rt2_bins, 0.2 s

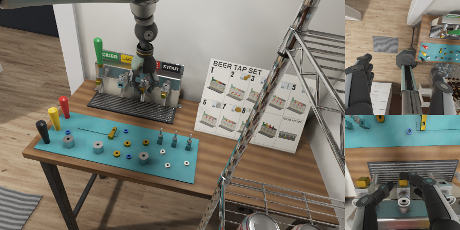R 624 -367 135, 1 1 -100, -5 100 1, 40, tips 0 -28 145, 23 2 144, 0 29 147, -23 34 146. L 536 144 543, 0 0 -100, 0 -100 0, 126, tips 0 76 145, 23 -74 147, 0 -74 147, -23 -74 147. Base. Camera -111 -552 671, 75 5 -66, 17 -98 12

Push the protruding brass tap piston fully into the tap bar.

0 113 128 129 128 128 128 178 128 128 128 128 152 129 128 126 128 128 122 128 128 128 128 128 128 128 0 128 128 128 128 128 128 128 128 128 128 128 128 128 128 128
